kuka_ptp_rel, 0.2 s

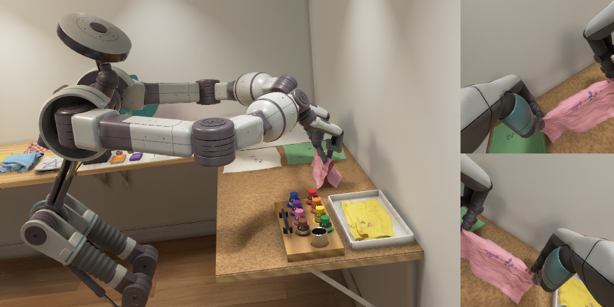R joints 116 30 -89 88 53 -69 64, 895 -44 119, 0 0 -100, 100 1 0, 0, tips 16 41 152, 27 56 152, 9 56 79. L joints 105 39 -73 91 49 -72 52, 896 160 120, 1 -1 -100, -100 0 -1, 0, tips 22 -40 153, 28 -58 153, 9 -56 78. Torso joints 376. Base. Camera 589 -1621 759, -3 94 -34, 99 -2 -13

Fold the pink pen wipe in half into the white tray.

R: PTP_REL {A1 0.57, A2 0.14, A3 0.63, A4 0.22, A5 0.64, A6 -0.81, A7 -0.52}
L: PTP_REL {A1 0.57, A2 0.02, A3 0.51, A4 0.14, A5 0.56, A6 -0.83, A7 -0.38}
